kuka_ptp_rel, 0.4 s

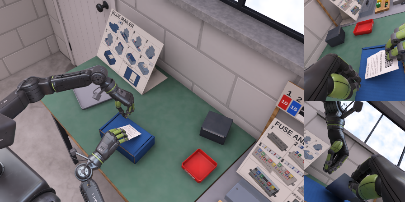R joints 13 21 -58 122 -68 -67 73, 464 -59 982, 88 -4 -47, 47 -2 88, 0, tips 15 43 123, 20 53 125, 4 52 125, -12 47 120, -27 51 109. L joints 74 21 -68 74 87 -66 -13, 553 -2 977, -13 -7 -99, -46 89 -1, 0, tips 15 -42 123, 22 -51 126, 4 -50 125, -13 -51 122, -28 -53 109. Torso joints 435. Base. Camera 18 -572 2012, 50 39 -77, 61 -79 0

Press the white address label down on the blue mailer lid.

R: PTP_REL {A1 -1.98, A2 0.49, A3 -0.89, A4 -1.74, A5 -3.35, A6 0.36, A7 3.46}
L: PTP_REL {A1 -0.01, A2 -0.01, A3 0.01, A4 -0.06, A5 0.02, A6 0.00, A7 -0.05}
